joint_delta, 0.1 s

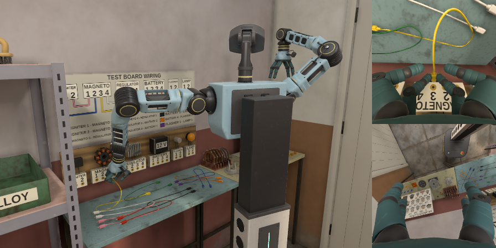R joints 32 140 -4 106 143 -108 -82, 266 -392 625, 0 0 -100, 0 100 0, 112, tips 19 -66 131, 19 66 131, -19 66 131, -19 -66 131. L joints 11 97 -60 100 66 -23 -46, 360 546 117, 35 12 -93, -32 95 0, 29, tips 19 23 109, 19 -23 109, -19 -11 133, -19 11 133. Torso joints 852. Base. Camera -946 686 692, 90 -37 -22, -38 -93 -1

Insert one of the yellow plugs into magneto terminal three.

L504495510492519489479501t500501500i500499500m500518492r500482492 B500500500
